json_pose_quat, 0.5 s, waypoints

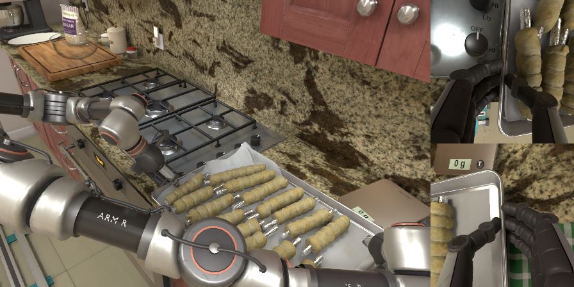R 572 -818 56, 57 11 -81, -18 -95 -26, 0, tips 0 -8 143, 23 8 145, 0 7 145, -23 6 145. L 468 -259 59, 40 -35 -85, -19 -94 29, 0, tips 0 11 145, 23 -7 147, 0 -6 147, -23 -5 146. Base. Camera -37 -795 689, 66 50 -56, 61 -80 1
{"right": {"position": [0.572, -0.818, 0.056], "rotation": [0.099, -0.944, 0.124, -0.290], "gripper": 0.000, "thumb": [0.000, -0.008, 0.143], "index": [0.023, 0.008, 0.145], "middle": [0.000, 0.007, 0.145], "ring": [-0.023, 0.006, 0.145]}, "left": {"position": [0.468, -0.259, 0.059], "rotation": [0.167, 0.959, -0.060, 0.220], "gripper": 0.000, "thumb": [0.000, 0.011, 0.145], "index": [0.023, -0.007, 0.147], "middle": [0.000, -0.006, 0.147], "ring": [-0.023, -0.005, 0.146]}, "base": [0.000, 0.000, 0.000]}

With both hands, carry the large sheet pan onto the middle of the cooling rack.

{"right": {"position": [0.570, -0.817, 0.037], "rotation": [0.096, -0.944, 0.124, -0.291], "thumb": [0.000, 0.015, 0.130], "index": [0.023, -0.005, 0.139], "middle": [0.000, -0.005, 0.138], "ring": [-0.023, -0.005, 0.140]}, "left": {"position": [0.465, -0.257, 0.040], "rotation": [0.170, 0.958, -0.061, 0.221], "thumb": [0.000, -0.018, 0.128], "index": [0.023, 0.010, 0.139], "middle": [0.000, 0.011, 0.139], "ring": [-0.023, 0.009, 0.139]}}
